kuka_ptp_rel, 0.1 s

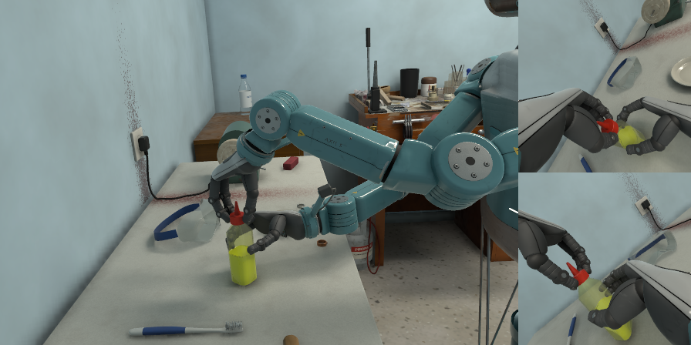R joints 57 -20 -43 39 -65 -27 170, 714 148 76, 61 78 -16, 79 -61 4, 38, tips 16 19 124, 21 72 125, 4 72 125. L joints 85 12 -37 49 48 -76 -8, 717 153 139, 0 1 -100, -88 48 1, 21, tips 16 -28 124, 24 -63 125, 6 -64 125. Torso joints 249. Camera 625 863 453, 6 -95 -31, -100 -4 -7

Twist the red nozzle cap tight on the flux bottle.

R: GRIP(23.6)
L: PTP_REL {A1 0.19, A2 0.03, A3 0.46, A4 -0.47, A5 0.89, A6 -0.13, A7 -1.62}
L: GRIP(6.9)
L: SET_thumb({thumb_x -1.1, thumb_y 13.9, thumb_z 4.0})
L: SET_index({index_x 1.0, index_y -7.0, index_z 2.0})
L: SET_middle({middle_x 0.1, middle_y -6.0, middle_z 2.0})
